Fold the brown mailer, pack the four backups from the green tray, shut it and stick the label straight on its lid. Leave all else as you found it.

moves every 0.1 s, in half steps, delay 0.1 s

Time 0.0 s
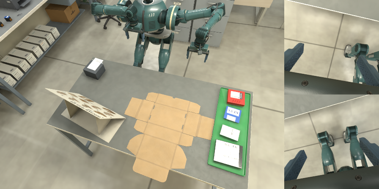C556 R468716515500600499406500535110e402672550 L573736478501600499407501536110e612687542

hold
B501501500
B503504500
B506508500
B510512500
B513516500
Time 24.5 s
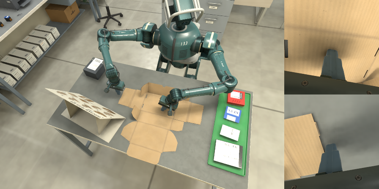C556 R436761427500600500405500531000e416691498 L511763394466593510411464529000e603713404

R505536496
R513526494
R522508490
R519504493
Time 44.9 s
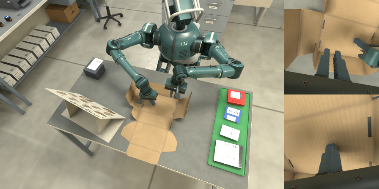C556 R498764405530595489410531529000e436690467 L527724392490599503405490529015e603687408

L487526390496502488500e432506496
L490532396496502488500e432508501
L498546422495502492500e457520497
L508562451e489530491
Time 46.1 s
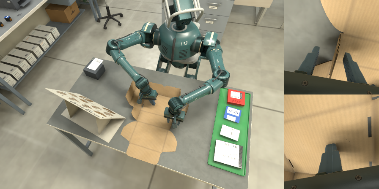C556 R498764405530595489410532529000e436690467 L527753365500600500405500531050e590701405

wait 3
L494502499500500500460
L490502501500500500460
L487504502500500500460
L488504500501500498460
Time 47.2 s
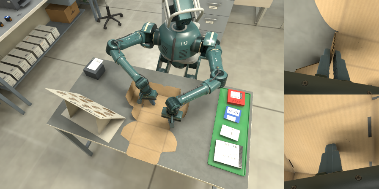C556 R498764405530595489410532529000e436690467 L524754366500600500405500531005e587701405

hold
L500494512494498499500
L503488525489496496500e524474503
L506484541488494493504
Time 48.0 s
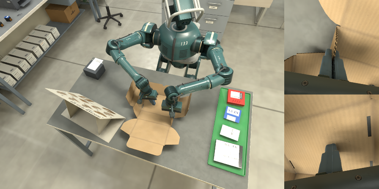C556 R498764405530595490409531529000e436690467 L526750375507599485403510522002e593695405

L502514550500488507500
L499516532
L495512516506498506504
hold
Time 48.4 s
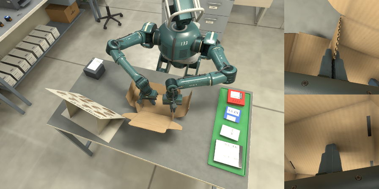C556 R498764405530595490410532529000e436690467 L528751384507598480401510513003e597694406

hold
hold
hold
R497530498502502501540 L496512519505494503500
R497522498502502501540 L496512530505488503500
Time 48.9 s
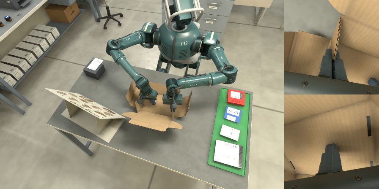C556 R498764405530595490410532529000e436690467 L528751384506598480401509513003e598694406

R497504498502502501540 L494510525507490504500
R491482504502502504540
R488456516504508512540
R488428528509514520540
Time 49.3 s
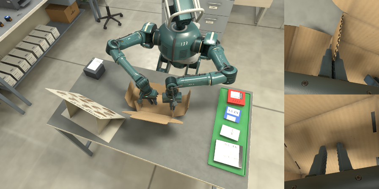C556 R498762406529595491410530530026e436689467 L527752388506598482401508507003e598694406

R483408544514520527540e527416525 L500508500502500501504
R476398555515528530540 Le502496501
R464398563514538527540
R455404564512546519538 L499508502
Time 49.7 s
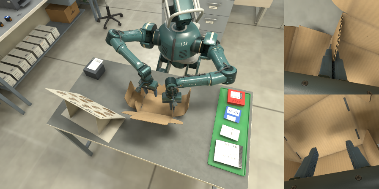C556 R493743414510599496412511546062e441672473 L527751388507598483401508507002e597693406

R444416566508554510500
R436428567503560502500e471466587
R428444564503562499500e463480592
R421460562503562495500 L499508502501500503500
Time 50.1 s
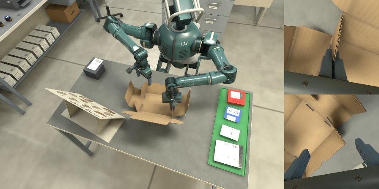C556 R482724429500600499437501577098e437662490 L527751388507598483401508507002e597693406

R407482558505562491500e438536584
R401506552506560490500e429564574
R418544539504554489500e439572559
R446578528503548490500e448576543
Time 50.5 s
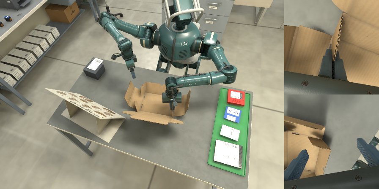C556 R462719442506600500479501598100e424668508 L527752388506598482401508507002e597693406

R475596515502538492500e460572523
R501596503500526493500e477548507
R537566489500514496500 L500508500
R568528480
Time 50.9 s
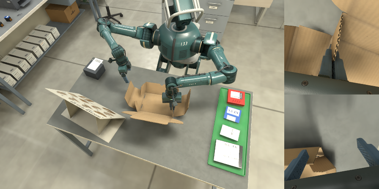C556 R456738445513599499508500600100e416682514 L527752388507598482401508507002e597693406

R580502476
R576490478500500500500
R566482479
R555478482e529468464 L500510504501498503500
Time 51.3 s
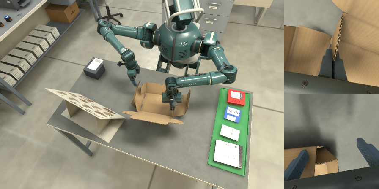C556 R472741441513599499510500599100e421677502 L527752388506598483401508507002e597693406

R534484490 L501524514497496510500
L502538527494494513500
L501552529500494512500
L500558519504496509500
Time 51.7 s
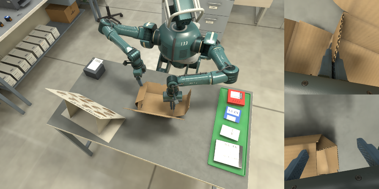C556 R480737439514599498510500599100e425673497 L528754391503598478400504504003e600694406

L499558509
L501564503
L502556501
L503548499504500500500
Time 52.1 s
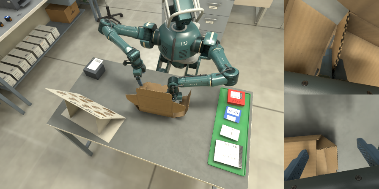C556 R479738439514599498510500599100e425673498 L528762394500597477400500502003e601698405

L503546499
hold
hold
hold
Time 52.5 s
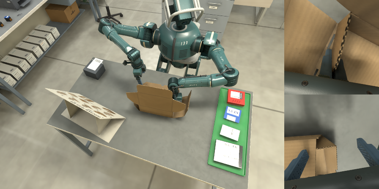C556 R479737439514599498510500599100e425673497 L528763394499597477400500502002e601699405

hold
hold
R499502495
R498502492
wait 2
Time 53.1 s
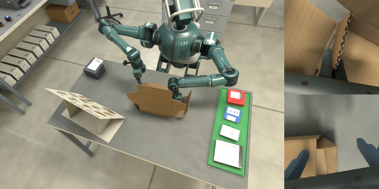C556 R479737439514599498510500599100e425673497 L528763394499597477400500502002e601699405

hold
R513508487489508507500 L504542500521500496500
R528514477476514516500 L505538503533500492500
R532518475467514520500 L505534503536500491500e481520496
R524522475460514520500 L505530503528502492500e483514497
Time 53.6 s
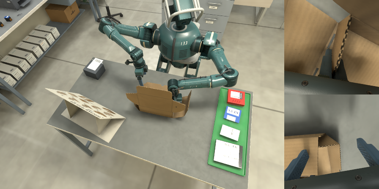C556 R482739437508599489515510598100e427670496 L527763394501599486400501502003e601700405

R517522480456510518500 L505528503517502491500
R513522482457508516500 L504528500510502492500
R509520482461506511500
R506518478467504508500
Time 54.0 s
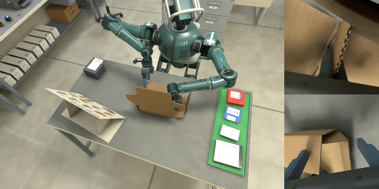C556 R487743433492590458519543588100e434662494 L527763394502600497400502502003e599700405

R498512464482504506500e523494474
R490506452e512502479
R485504444e501510482
R486504445504500498500e499512483
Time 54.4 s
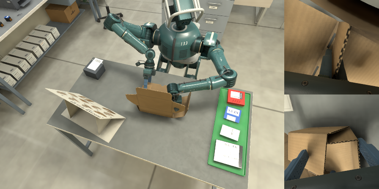C556 R487745427487582444519557580100e439661489 L527763394502600498400502502003e599701405

R495508455506498490500e491516488
R507512465510498483500
R522516471519498481500
R536522471523498481500
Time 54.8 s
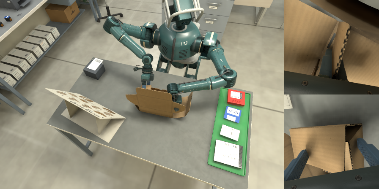C556 R486746418492586449522551583101e437664486 L527763394502600498400502502003e599701405

R540526473527498486500
R536526480531496488500
R525526482533496487500
R513524487535496488500
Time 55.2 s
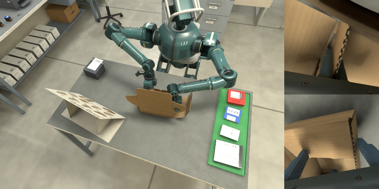C556 R493750414502595469524530592101e440669477 L528763394502600498400502502003e599701405

R500526493532496489500
R490528497530498490500
R475528503523498493500
R464522509513496498500
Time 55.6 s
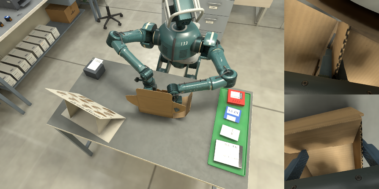C556 R494754413509599492523506597101e441678469 L528763394502600498400502502003e599701405

R466514521503492507500e486496515
R475506534499484513500e493480519
R480500537497472517500e497480517
R480502533498460520500e499484513
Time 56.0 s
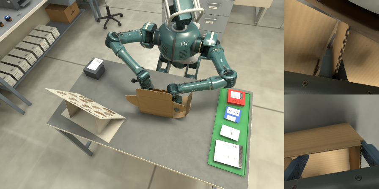C556 R488757418506600500516499599100e438678471 L528763394502600498400502502003e599701405

R478502522499454518500e499490509
R473502510501452514500e496496507
R473502502499450513500
R474500501499450513500
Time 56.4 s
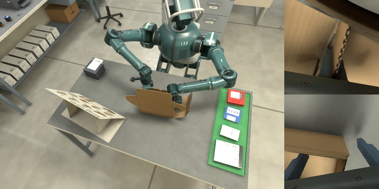C556 R484757422495600497481502598101e437676474 L528763394502600498400502502003e599701405

R475500499497450512500
R475500492494450513500
R476500481493452512500
R479500473490452513500e492500509
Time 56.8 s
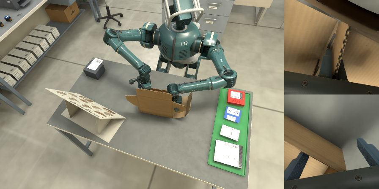C556 R480756422488599489444502583101e435676476 L528763394502600498400502502003e599701405

R478500470488450512500e490500513
R478500470487450511500e486504515
R480500471487452511500e483508516
R483500471488454509500e483510516
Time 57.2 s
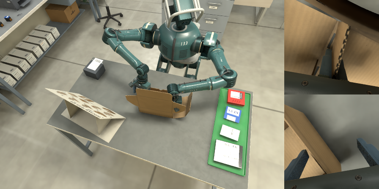C556 R475756416487596475417503555100e432677479 L528763394502600498400502502003e599701405

R485502475490462508500
R488502481493472508500
R492502490495486504500
R495502497499496502500
